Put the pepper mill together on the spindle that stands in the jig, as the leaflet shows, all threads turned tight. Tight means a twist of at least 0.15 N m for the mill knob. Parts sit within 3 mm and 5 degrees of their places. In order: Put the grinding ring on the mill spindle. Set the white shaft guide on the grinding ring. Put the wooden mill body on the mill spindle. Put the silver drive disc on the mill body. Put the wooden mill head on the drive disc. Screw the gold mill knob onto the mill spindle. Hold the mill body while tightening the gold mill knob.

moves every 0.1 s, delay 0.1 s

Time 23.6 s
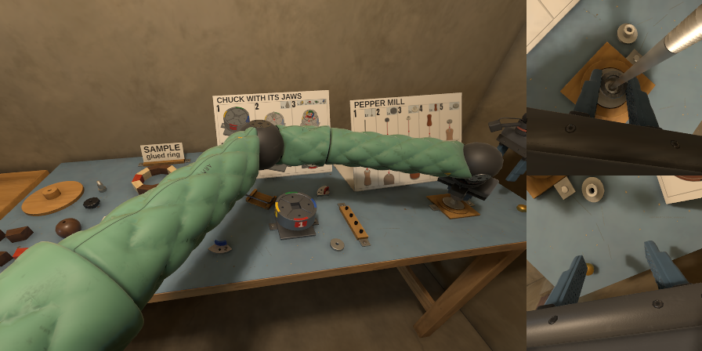C536 R687605392500600500512501599070e685574267 L652619379548579538562500421030e498565365 E512536

L499510498
L499505499
hold
L498500500
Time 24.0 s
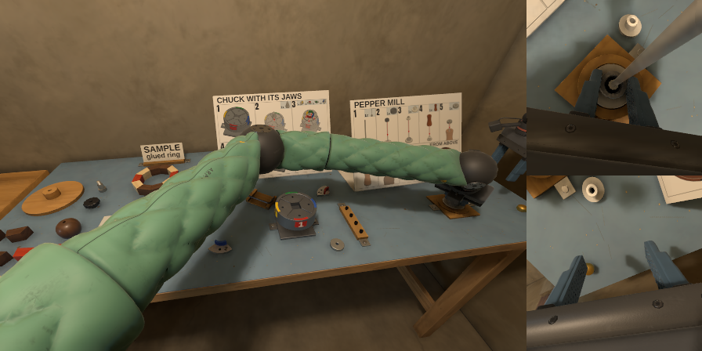C536 R687605392500600500512500599070e685574268 L652621379549579538562500421030e499567365 E512536

hold
L499498499
L499498499
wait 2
L499498499500500500524
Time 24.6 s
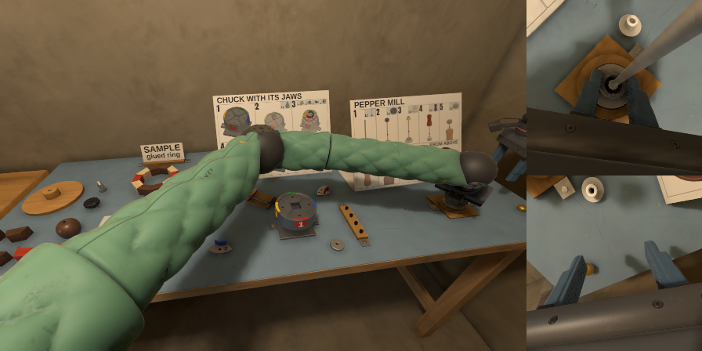C536 R687605392500600500512501599070e685574268 L652621379549579538562500421030e499567365 E512536

hold
hold
hold
R498498499500500500495 L498498499
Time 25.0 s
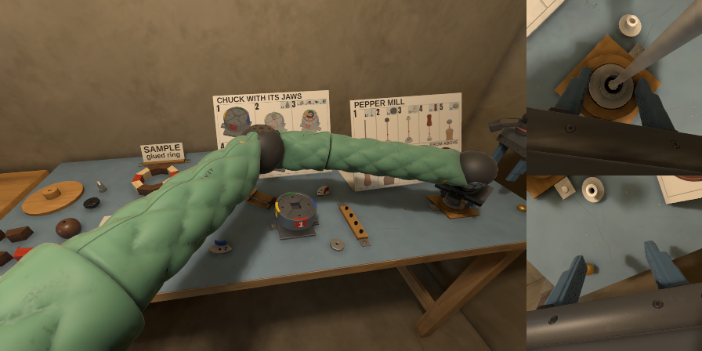C536 R687605392500600500512500599070e685574268 L652621379548579538562500421054e499567365 E512536

R492501498501500506500 L492491495
R483505497502501514489 L485482489
R479507497502501518500 L473474485
R478506497502500520494 L462471484500500501503
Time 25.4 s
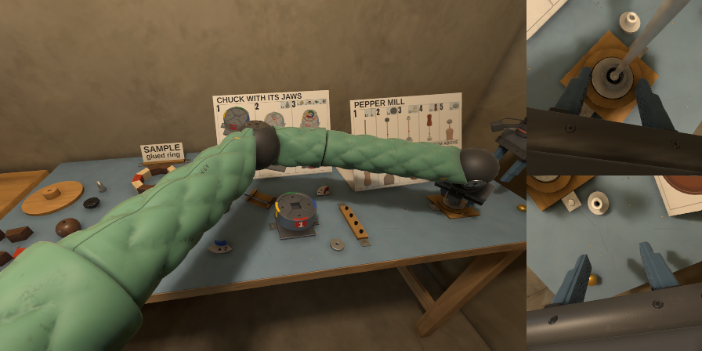C536 R681608391481598502512501599053e685577266 L644614375548579538562500421054e493563368 E512536

R479505497503500520500 L452476490499500502500
R480505497503500520495 L446484496497500503500
R482505497502500519500 L442490500497500503500e455499513
R484505498502500518496 L443491501497500503500e455500511
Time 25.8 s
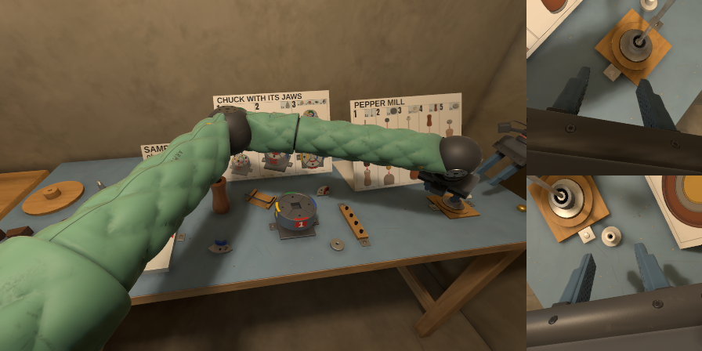C536 R674610391455589505512501599044e685582263 L623608373546581536562500421057e475558374 E512536

R485508497502500517500 L442491502497500503500e454498510
R485512497502500516500 L441491501497500504504e454498508
R490508498502500511500 L442491500498500504500
L443491501498500503500
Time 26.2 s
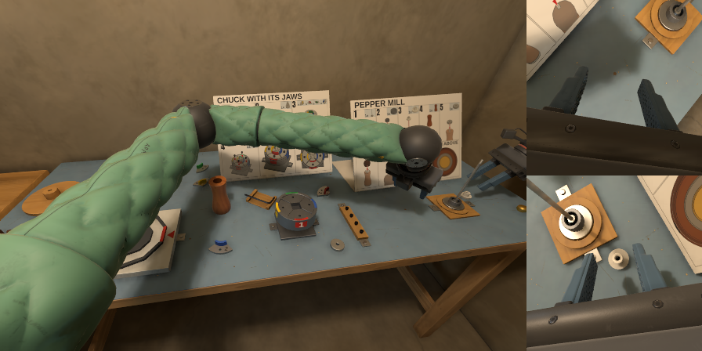C536 R669615390439579507512500599044e685588261 L600605374542584533562500421061e454556377 E512536

R499498499 L442490502497500503500
R498498499 L440490502497500503503
L441491501497500504500
L442491501497500504500
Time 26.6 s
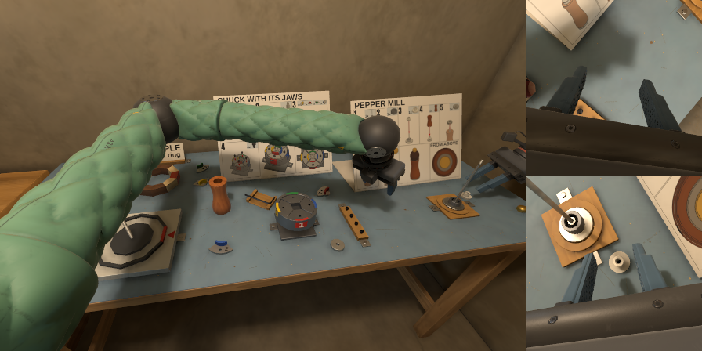C536 R670615390439579507512500599044e686588261 L576602375539587530562500421064e433553377 E512536

L442491501497500504500
L441491501498500503504
R499498499 L442491501498500503500
L441490501497500503500
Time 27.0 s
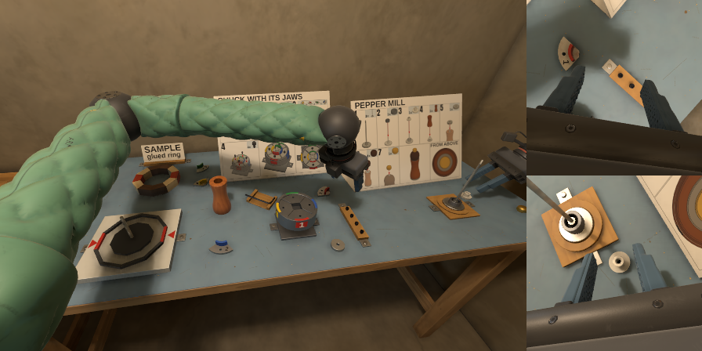C536 R670615390439579507512500599044e686588261 L556599375535589528562500421068e411550374 E512536

L441490502497500503500
L441490502497500503503
L443491501498500504500
L442491501498500504500e454496479
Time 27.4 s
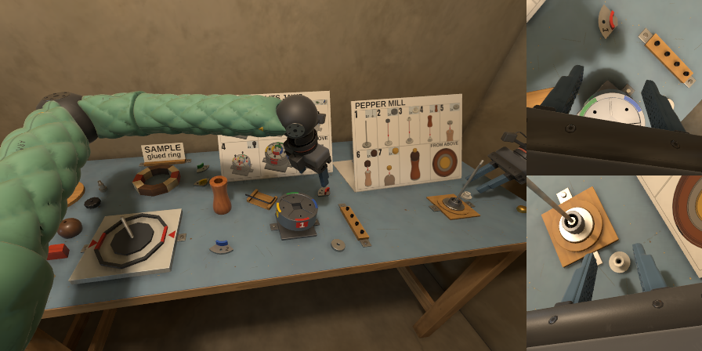C536 R670615390439579507512500599044e686588261 L530595376531592525562501421071e389549366 E512536

L441491501497500504500e452496476
L440491501497500503504e453498473
L441492501497500504500e456501473
L443492501497500504500e458500472
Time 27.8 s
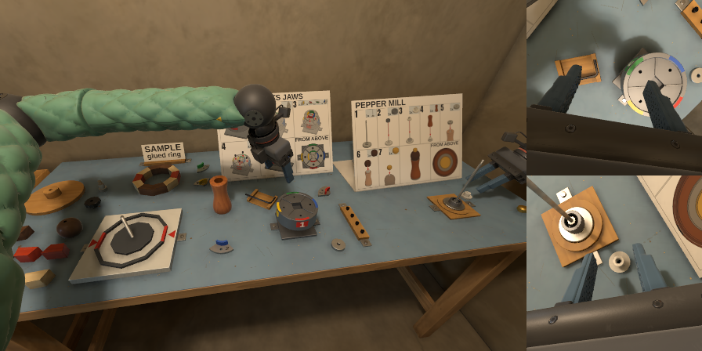C536 R670615390439579507512500599044e686588261 L509592377527594521562500421075e368547354 E512536

L443494501497500503500
L442495501498500503503
L443498501498500503500
L442501501498500503500
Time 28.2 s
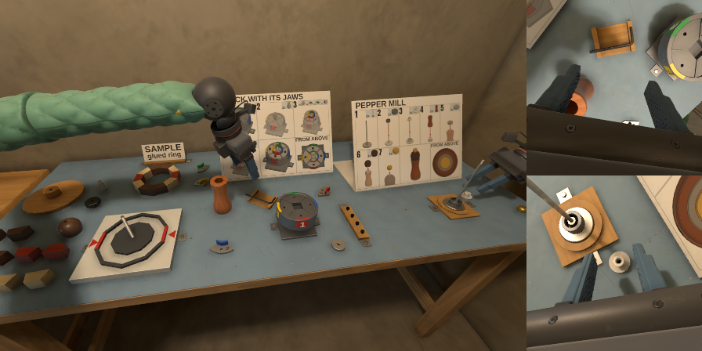C536 R671615390439579507512500599044e686588261 L483591378523596518561500421078e350548340 E512536

L455508500498500503500e473505473
L469512500498500502500
L485510500
L494504500
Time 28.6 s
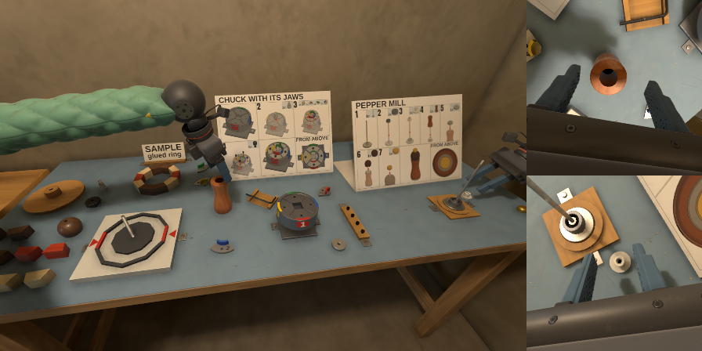C536 R671615390439579507512500599044e687588262 L472594379521596516561500421078e341550330 E512536

hold
hold
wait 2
R498498499
R496498500 L498499500
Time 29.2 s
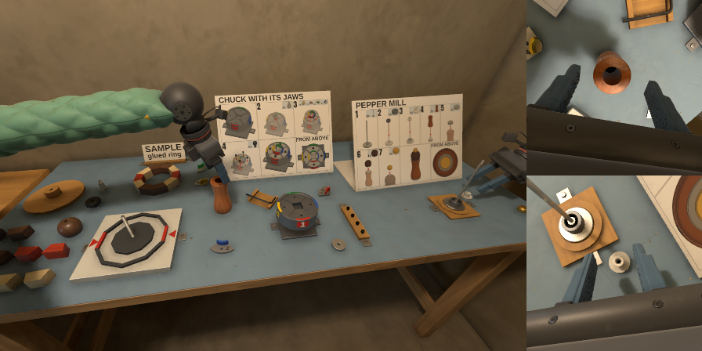C536 R671615390439579507512500599044e687588261 L472594378521597516561500421078e340550330 E512536

R496497500
R497497500 L498499500
hold
hold
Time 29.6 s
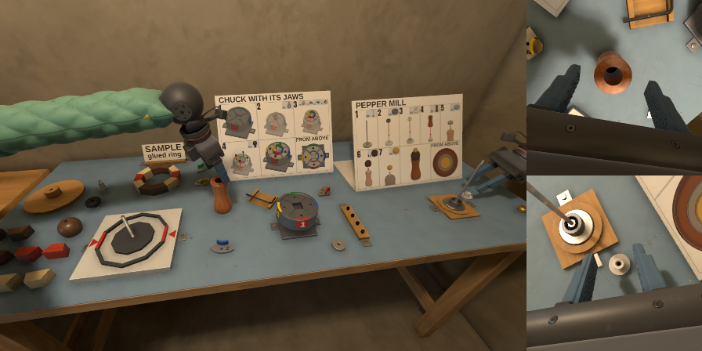C536 R670615390439579507512500599044e686588262 L471595379521597516561500421078e340550330 E512536

hold
R500508499500500500496
R500516499500500500493
R500519499
R500513499
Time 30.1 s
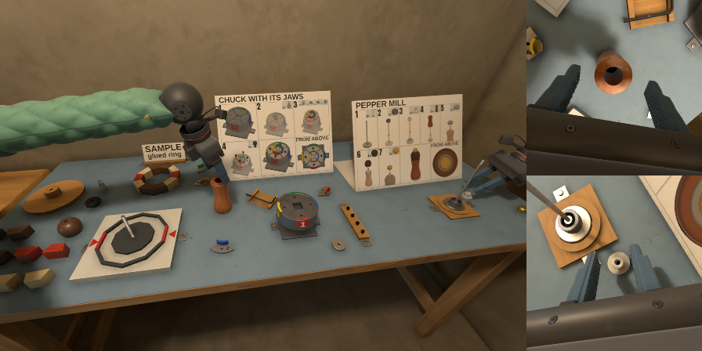C536 R670620390439579507512500599037e686590261 L471595379521597516561500421078e340550330 E512536

R499508499
R499504499
R499501499
hold
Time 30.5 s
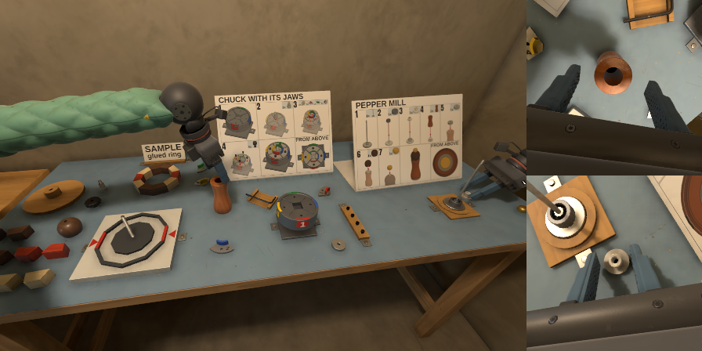C536 R670623390439579507512500599037e686591261 L471595379521597516561500421078e340550330 E512536

R499498499500500500463
hold
hold
hold
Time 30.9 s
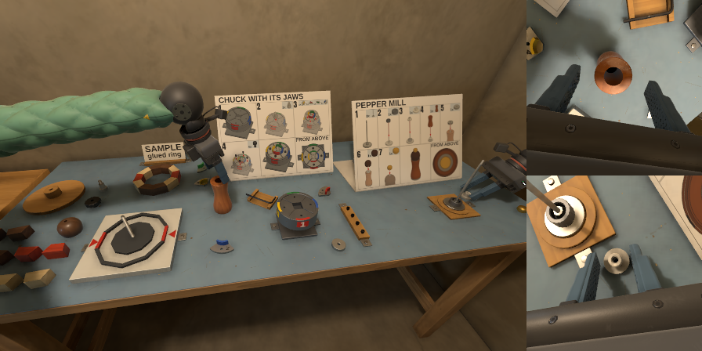C536 R670623390438578507512500599015e686591261 L471595379521597516561500421078e340550330 E512536

hold
hold
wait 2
R499484500500503500500
R499468501500507500500
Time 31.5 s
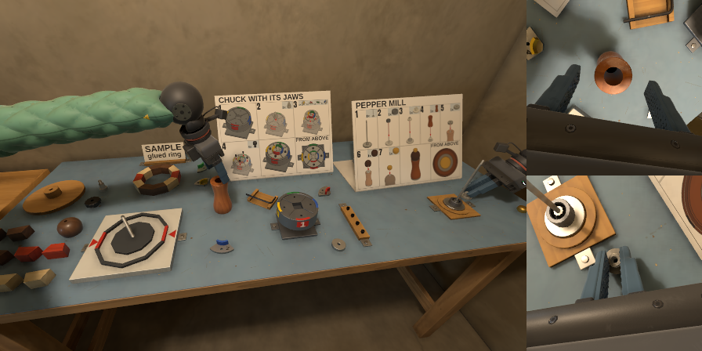C536 R670620391439578509515500599015e686591261 L471595379521597516561500421078e340550330 E512536

R499453500500510499500
R497446499500512500500
R495443498500514500500
R492445497500515500500
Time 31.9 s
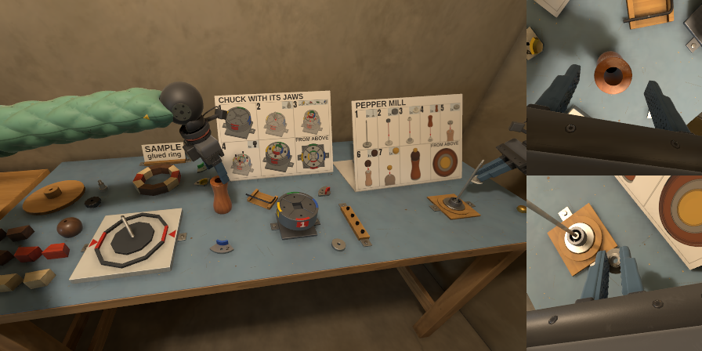C536 R669599391442579520533500594015e689584257 L471594379521597516561500421078e340550330 E512536

R486447493501515500500
R481451488501515501500
R472457482500514501500
R467467479500513500500
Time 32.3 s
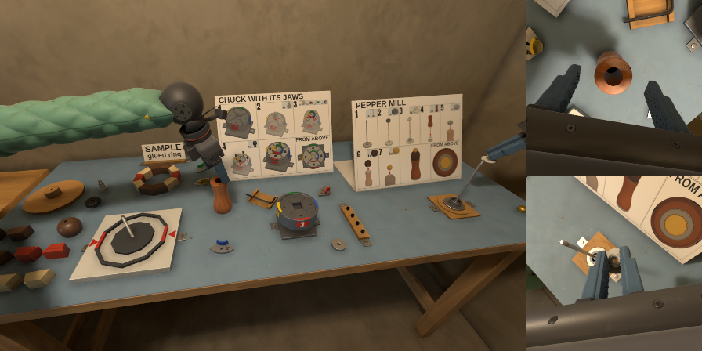C536 R660580385447579532552500586015e692577249 L471594379521597516561500421078e340550330 E512536

R467478479500511500500
R472487482500508501500
R484494489
R493497496500501500500
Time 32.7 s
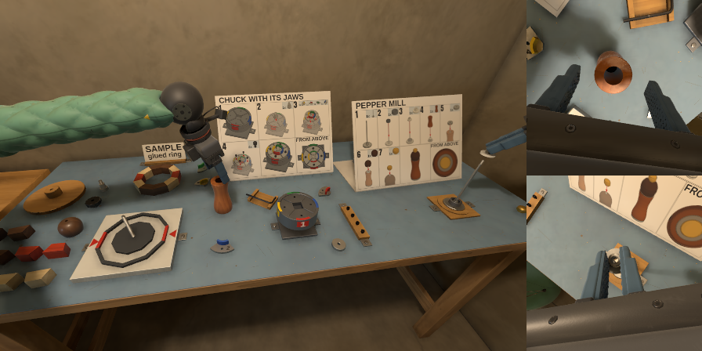C536 R652576380450579537560500580015e695575241 L472594379521597516561500421078e341550330 E512536

R499499499
hold
hold
hold
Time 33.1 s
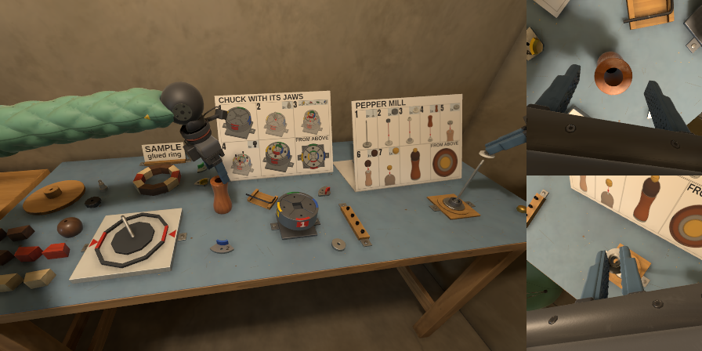C536 R652576380451579537560500580015e695574241 L471595379521597516561500421078e340550330 E512536

R498499499
R498501499
R499503499
R499504499
